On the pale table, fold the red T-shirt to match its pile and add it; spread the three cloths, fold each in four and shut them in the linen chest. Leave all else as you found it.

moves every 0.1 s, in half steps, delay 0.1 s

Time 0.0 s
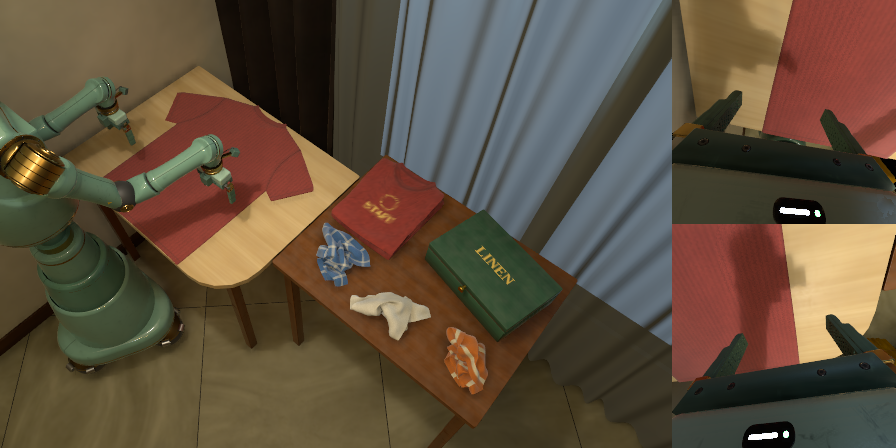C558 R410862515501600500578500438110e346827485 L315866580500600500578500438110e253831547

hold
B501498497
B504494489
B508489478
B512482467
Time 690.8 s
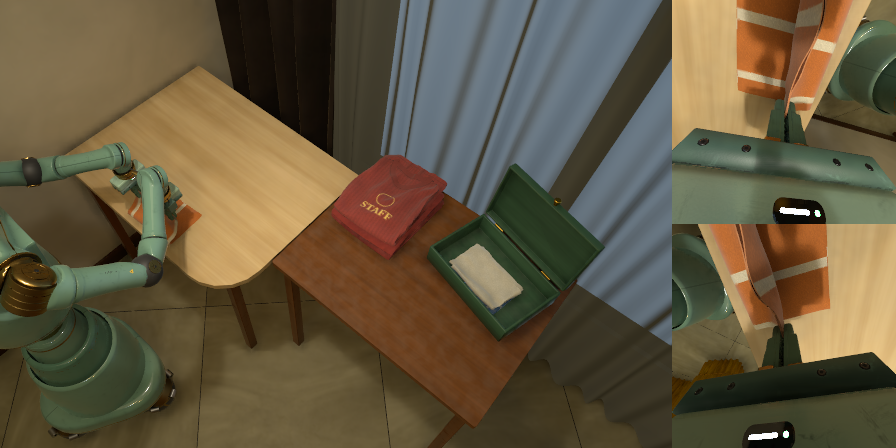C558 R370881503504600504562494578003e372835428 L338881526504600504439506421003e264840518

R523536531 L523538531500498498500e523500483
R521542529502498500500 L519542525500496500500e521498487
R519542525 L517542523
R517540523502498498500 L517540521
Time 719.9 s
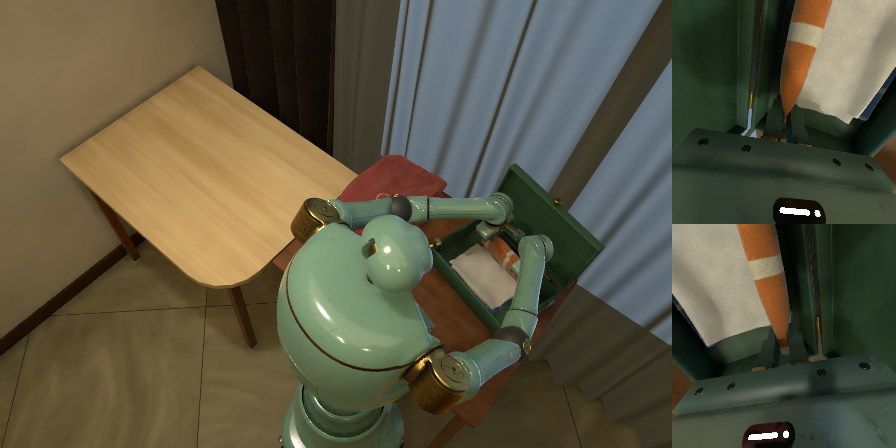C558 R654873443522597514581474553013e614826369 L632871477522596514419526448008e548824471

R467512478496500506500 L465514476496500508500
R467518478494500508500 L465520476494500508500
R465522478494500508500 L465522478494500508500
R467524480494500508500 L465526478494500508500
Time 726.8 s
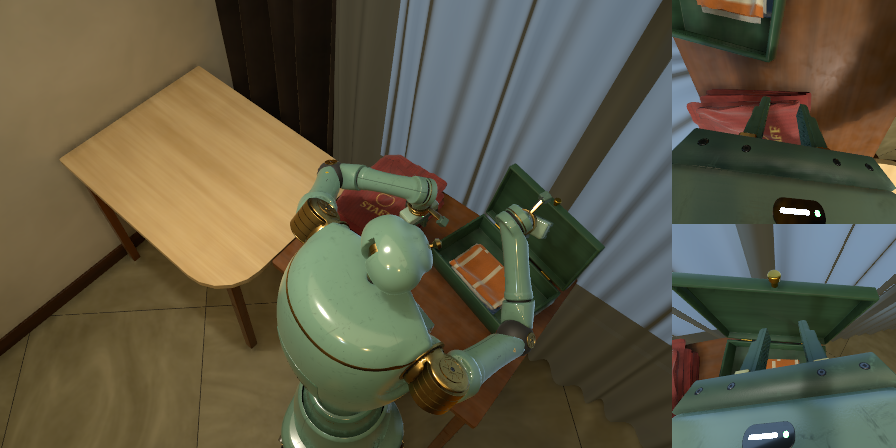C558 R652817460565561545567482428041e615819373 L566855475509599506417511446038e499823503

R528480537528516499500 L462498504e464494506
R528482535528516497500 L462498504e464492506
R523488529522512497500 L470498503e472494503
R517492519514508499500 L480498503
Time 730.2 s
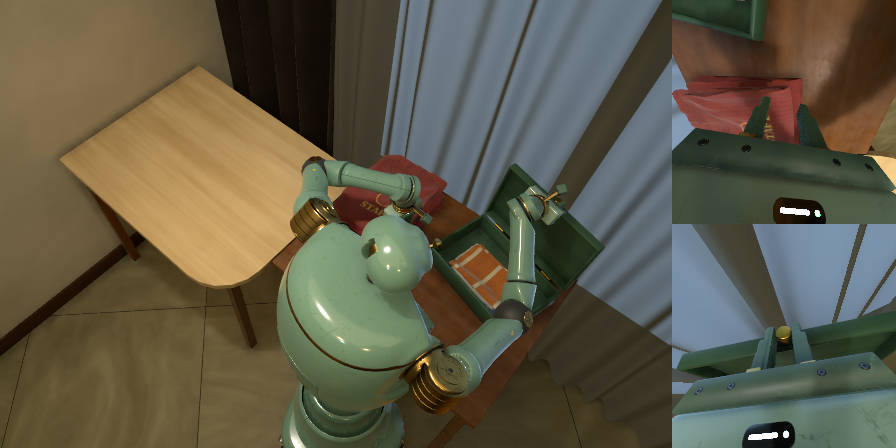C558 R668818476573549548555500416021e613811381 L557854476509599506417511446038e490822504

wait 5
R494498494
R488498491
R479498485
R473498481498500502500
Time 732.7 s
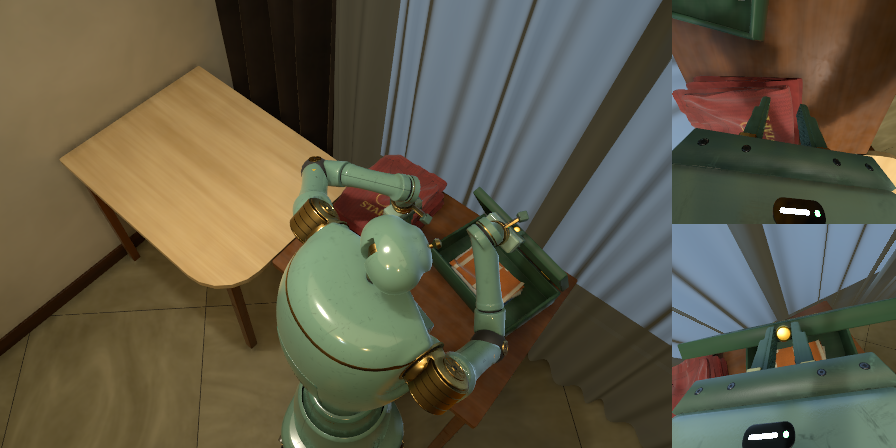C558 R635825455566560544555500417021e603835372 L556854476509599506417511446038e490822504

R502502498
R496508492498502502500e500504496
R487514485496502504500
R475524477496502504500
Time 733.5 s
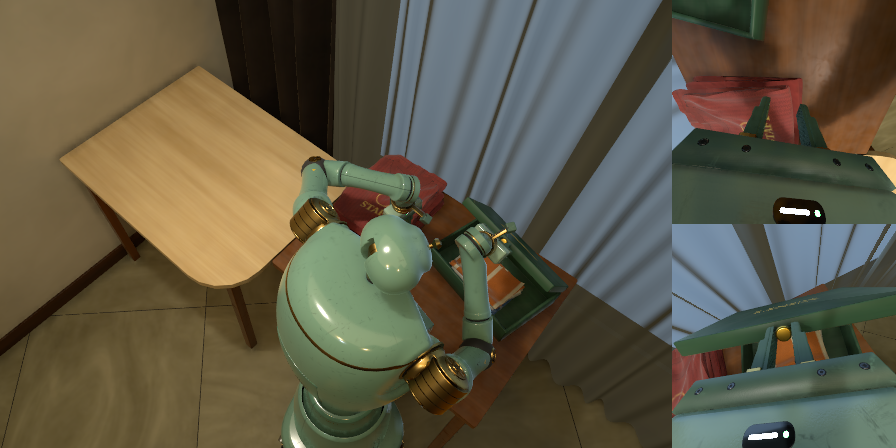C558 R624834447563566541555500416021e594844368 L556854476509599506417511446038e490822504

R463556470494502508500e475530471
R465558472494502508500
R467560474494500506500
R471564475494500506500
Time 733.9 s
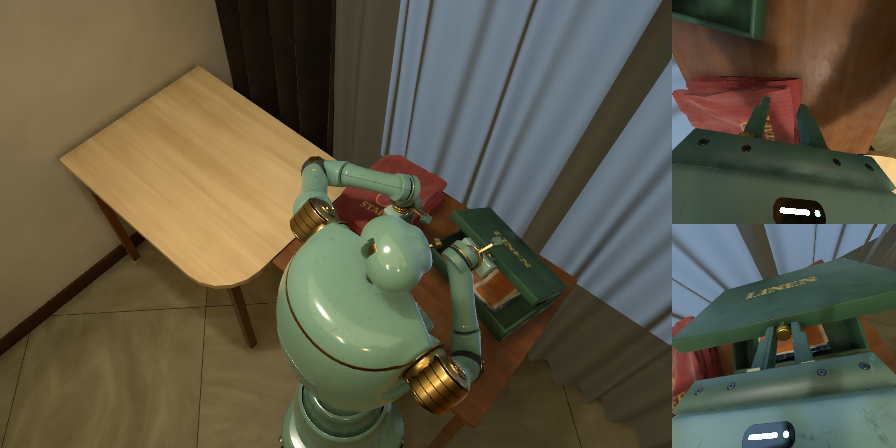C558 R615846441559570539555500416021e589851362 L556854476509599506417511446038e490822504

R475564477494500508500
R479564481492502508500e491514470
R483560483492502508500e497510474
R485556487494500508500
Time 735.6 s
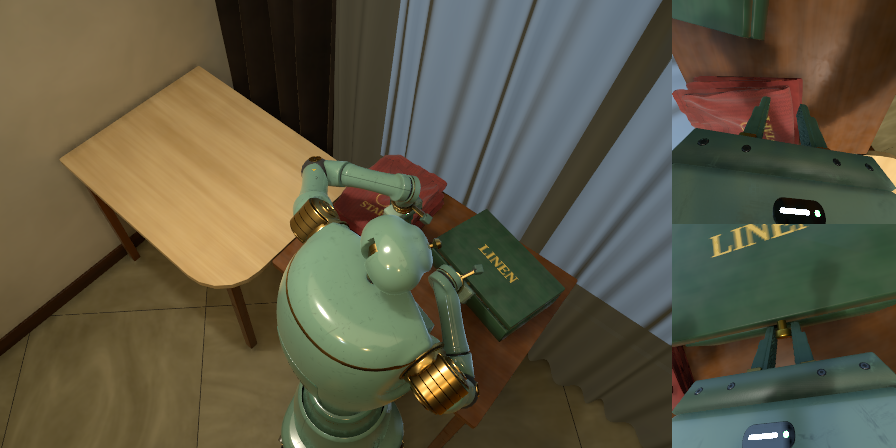C558 R606877435549581532555500416021e586856349 L557854476509599506417511446038e490822504

R504504502500502498500
R504504502
R500500500500500500500
R502498500
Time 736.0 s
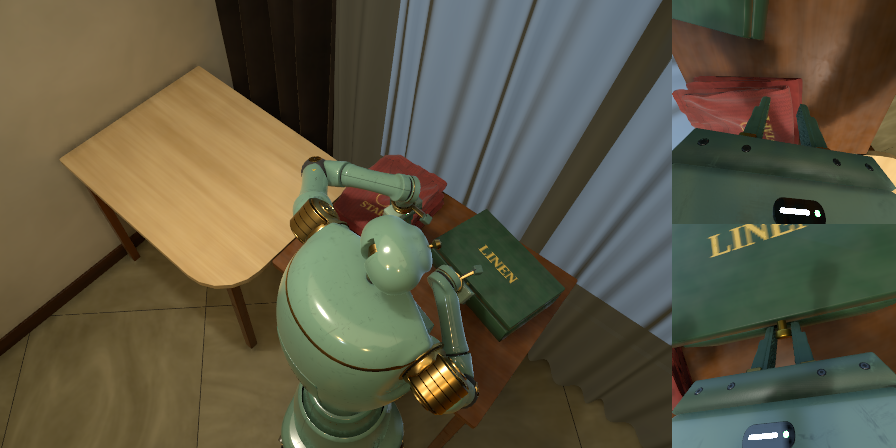C558 R606878435549581531554500416021e586856349 L556854476509599506417511446038e490822504

hold
hold
hold
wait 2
R502502500
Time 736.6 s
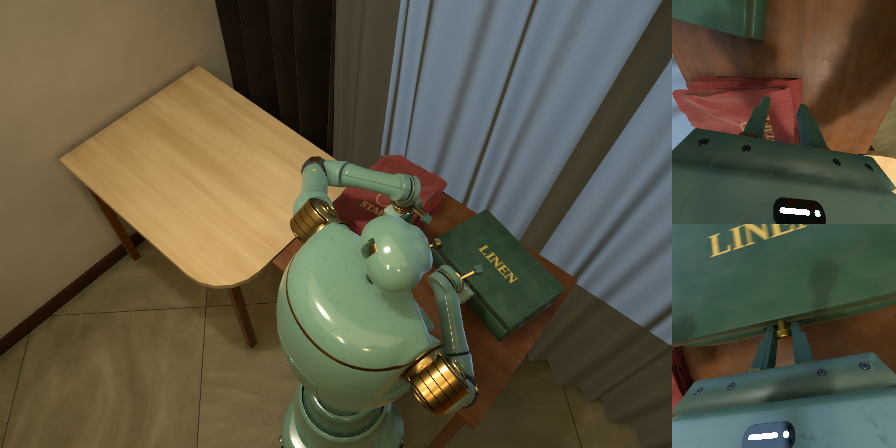C558 R606877435549581532555500416021e586856349 L557854476509599506417511446038e490822504

R502504500
R502504500
R502504500
R502504500
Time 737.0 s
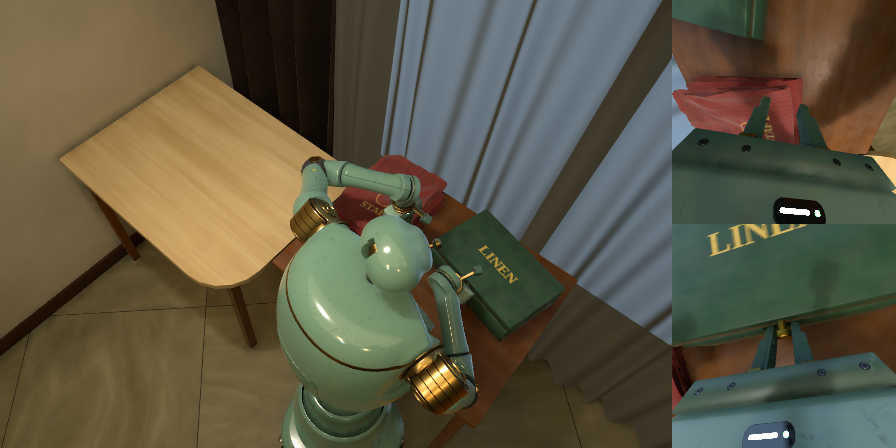C558 R606878435549581532555500416021e586856349 L556854476509599506417511446038e490822504

R502504500
R502504500
hold
R502502500
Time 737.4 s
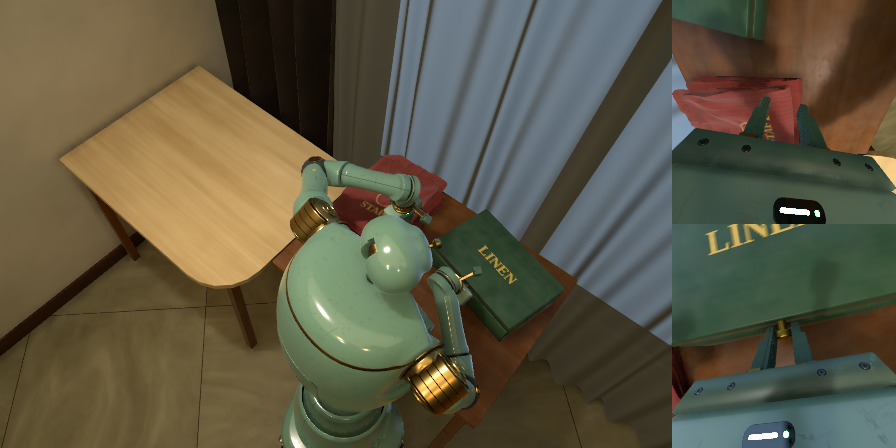C558 R606880435549581532555500416021e586856348 L556854476509599506417511446038e490822504

hold
R502502500
hold
hold
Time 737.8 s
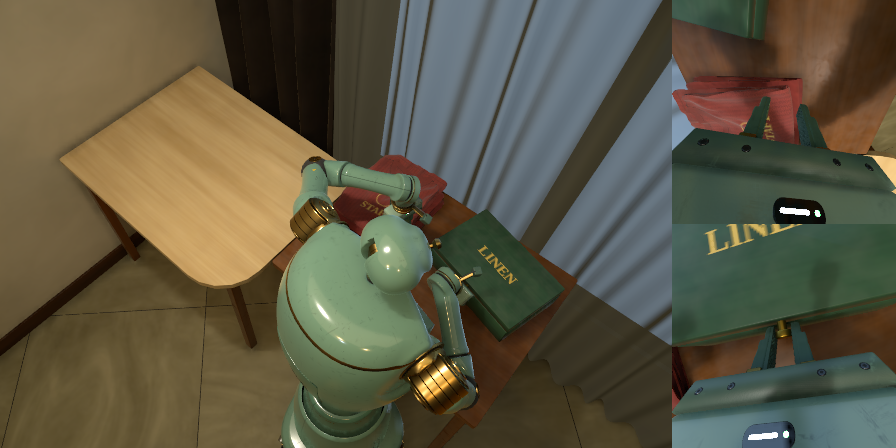C558 R606880435549581532555500416021e586856348 L557854476509599506417511446038e490822504

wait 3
R502500502
R502502502
hold
R502500500
R502502500
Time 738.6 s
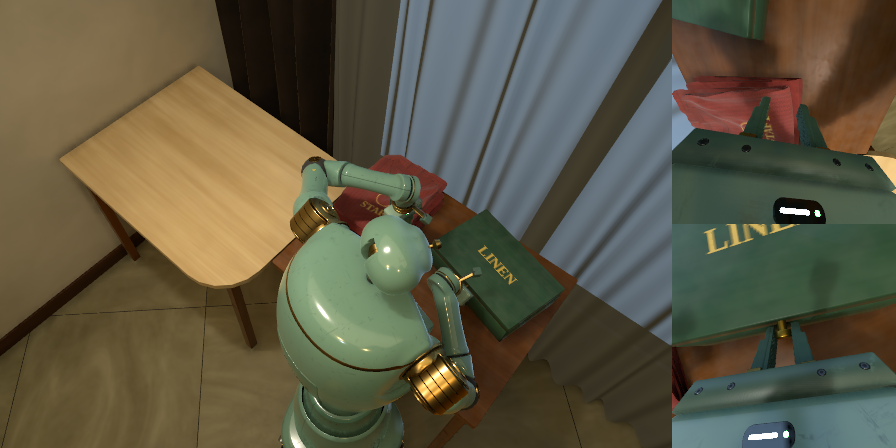C558 R606881435549581531555500416021e586856348 L557854476509599506417511446038e490822504

hold
hold
R502504502
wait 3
R500500500
hold
hold
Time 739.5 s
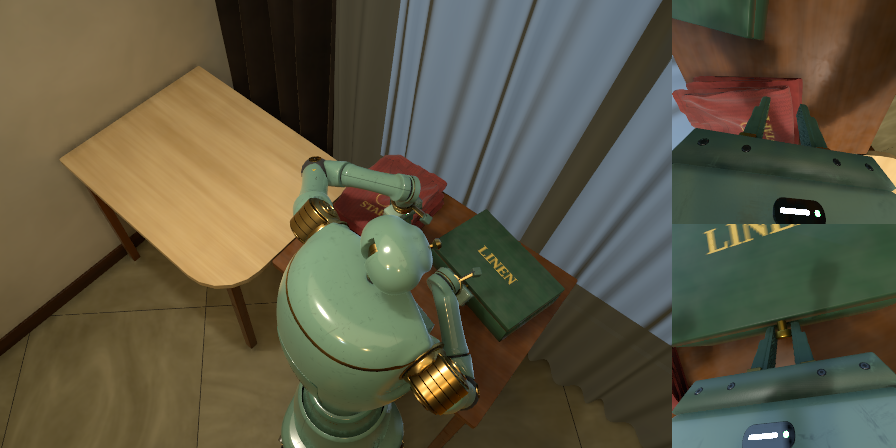C558 R606881435549581532555500416021e586856348 L557854476509599506417511446038e490822504

hold
R500500500500500500529
hold
hold
hold
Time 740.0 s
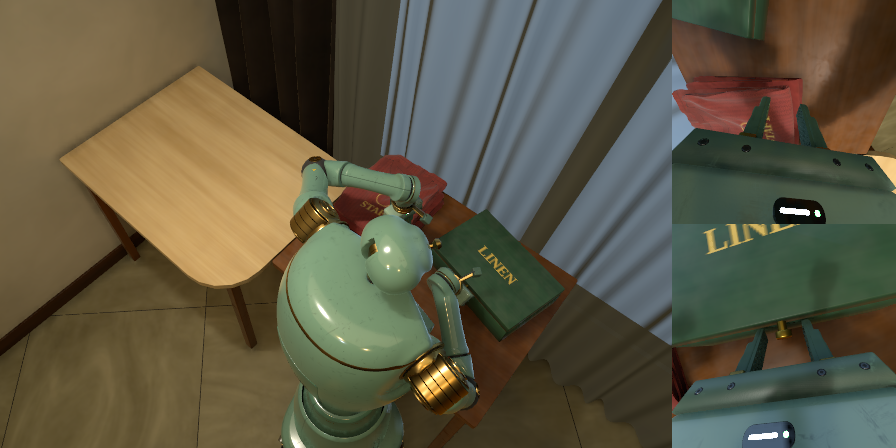C558 R606881435549581532555500416050e586856348 L557854476509599506417511446038e490822504

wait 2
R496494498
R490488494500500500504
R483476489
R479462485500500500507
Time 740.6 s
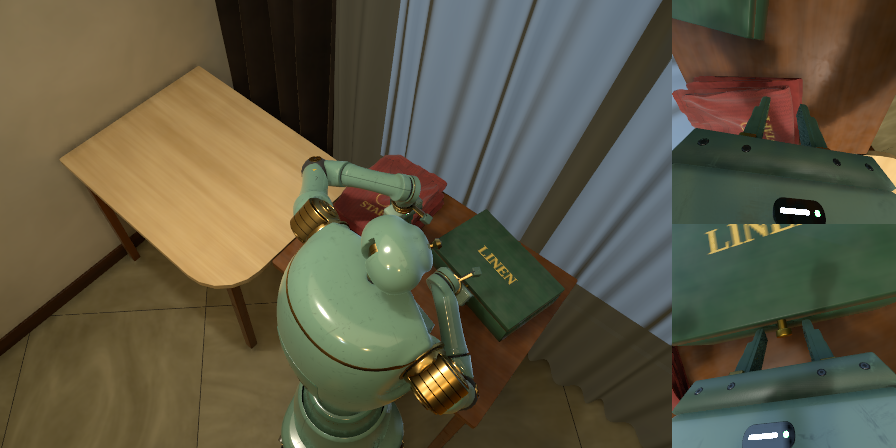C558 R605880434549581532555500416050e585856348 L557854476509599506417511446038e490822504

R481454481
R485450479500500500509
R489446474e472508505
R495442470e470506509
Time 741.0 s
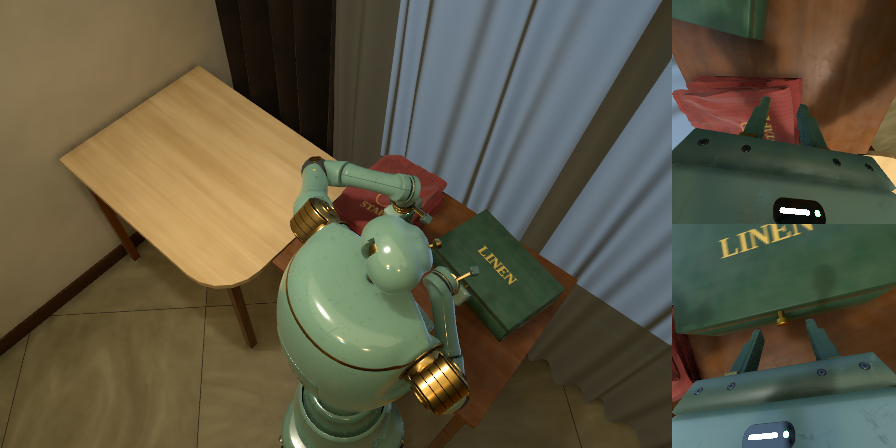C558 R600869430548581532555500417059e578859349 L557854476509599506417511446038e490822504

R499452476
R501464482
R500480490
hold
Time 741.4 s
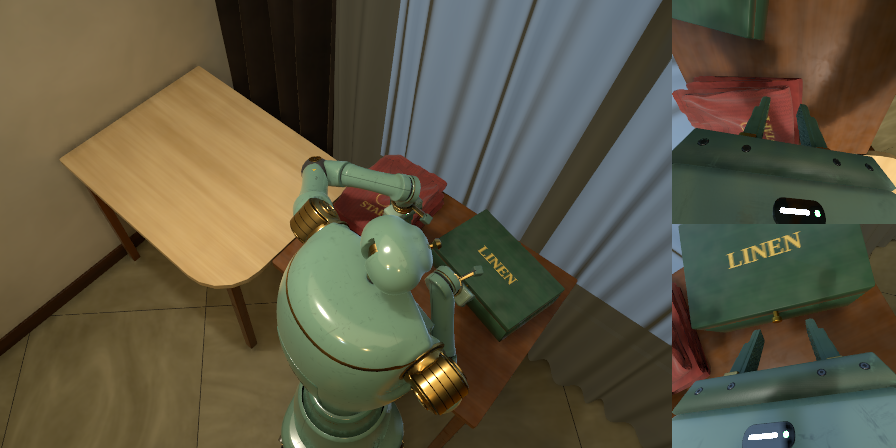C558 R600860425548581532555500417059e573859350 L557854476509599506417511446038e490822504

hold
R500500500
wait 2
B497500500
B488500500
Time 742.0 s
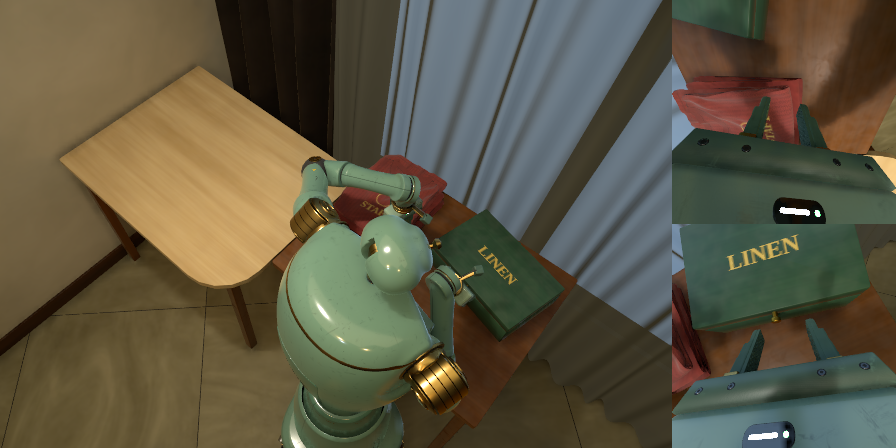C558 R600859425549581532555500416059e572860351 L557854476509599506417511446038e490822504

B476500500
B464500500
B453500500
B446500500
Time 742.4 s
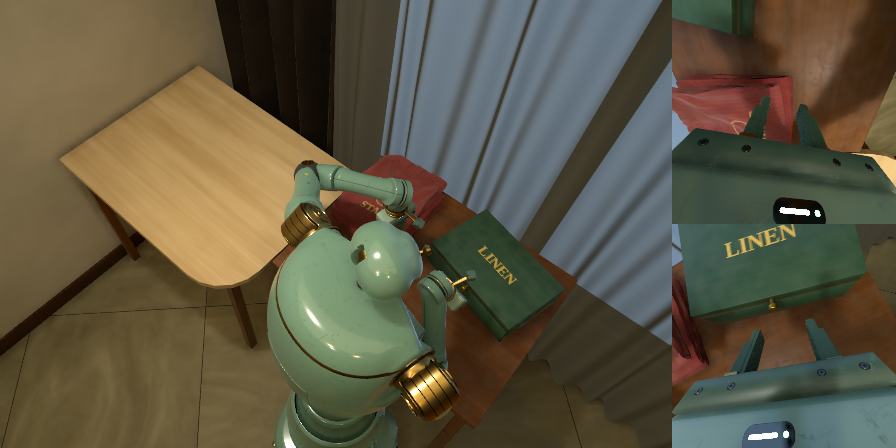C558 R592860420548582532555500416059e564859345 L549854471509599506417510446038e482822499

B440500500
B436500500
B437500500
B440500500
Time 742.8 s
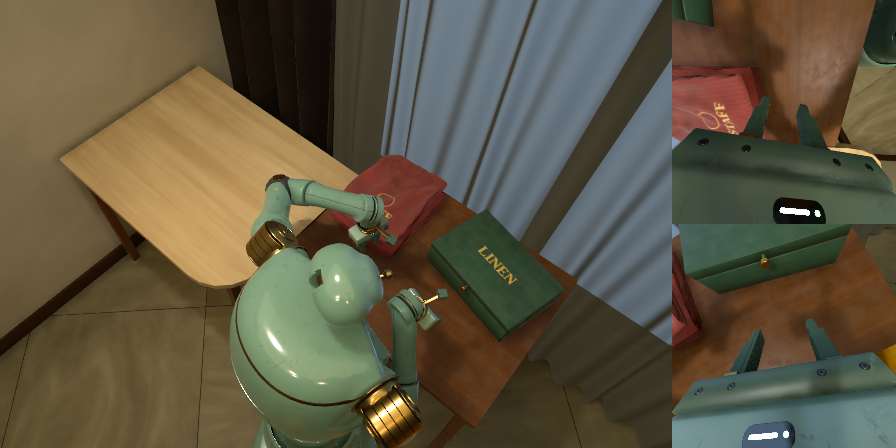C558 R571859406549581532555500416059e543860331 L527854457509599506417511446038e461822485

B445500500
B453500500
B464500500
B475500500
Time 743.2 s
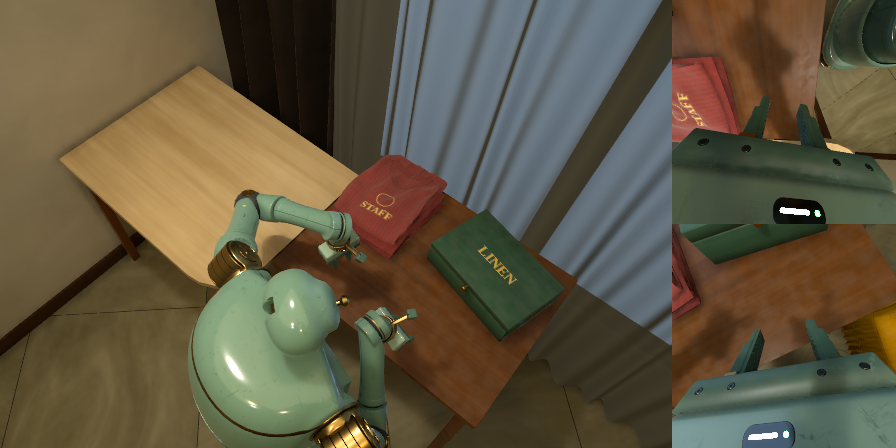C558 R551859393549581532555500416059e524859318 L507854444509599506417511446038e441822472

B488500500
hold
hold
hold
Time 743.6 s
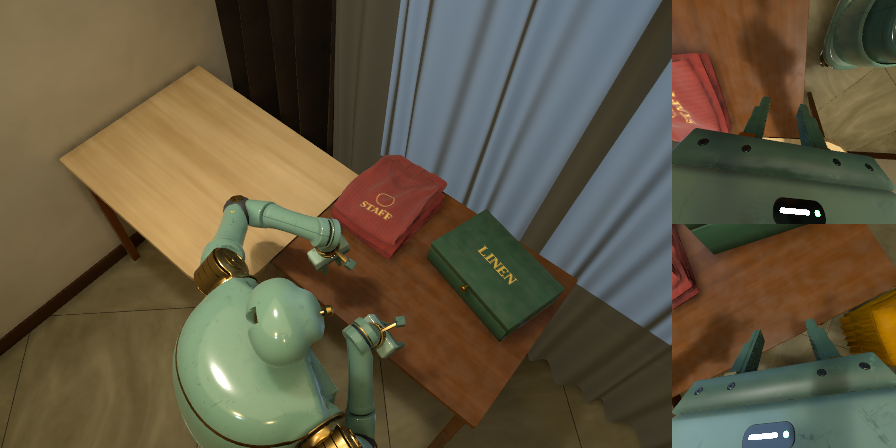C558 R546860389549581532555500416059e518860315 L502854440509599506417511446038e435822468

hold
hold
hold
hold
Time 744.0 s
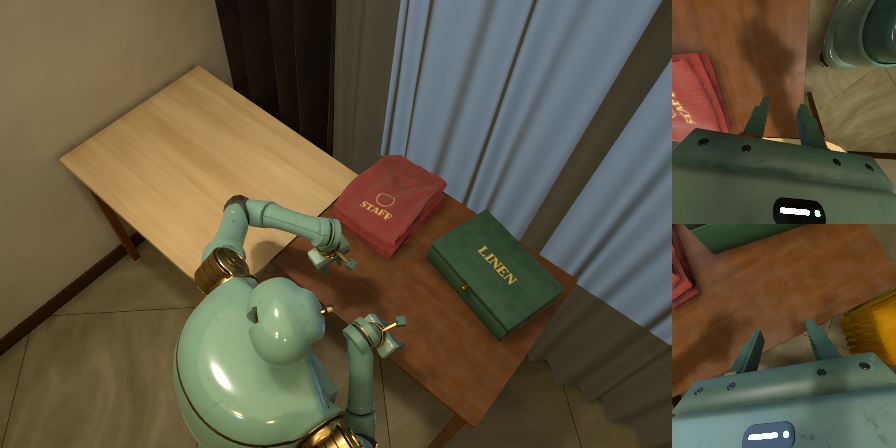C558 R546859389549581532555500416059e518860315 L502854440509599506417511446038e436822468

hold
hold
hold
hold
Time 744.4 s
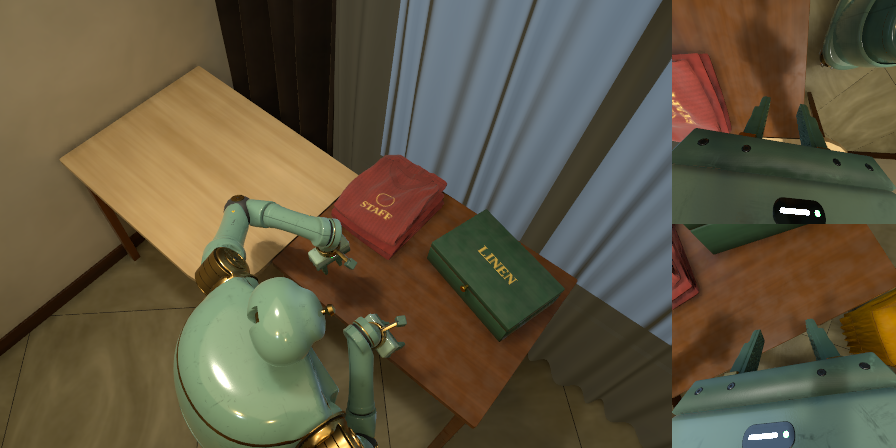C558 R546859389549581532555500416059e518860315 L502854440509599506417511446038e436822468

hold
hold
hold
hold
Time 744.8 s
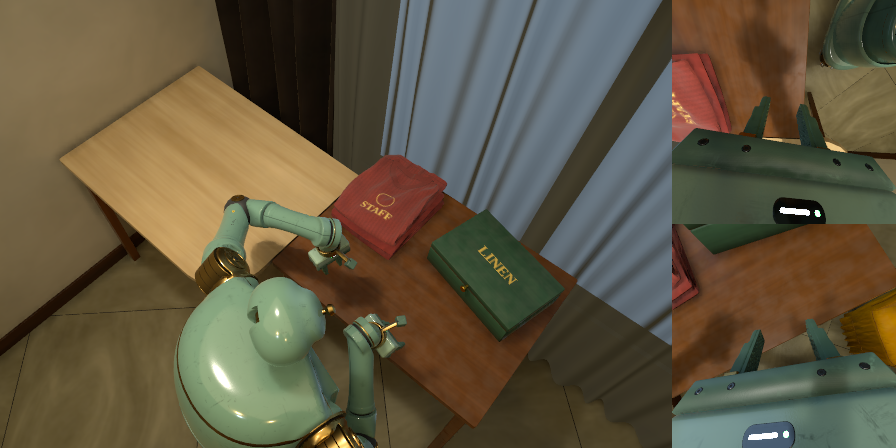C558 R546859389549581532555500416059e518860315 L502854440509599506417511446038e436822468

done
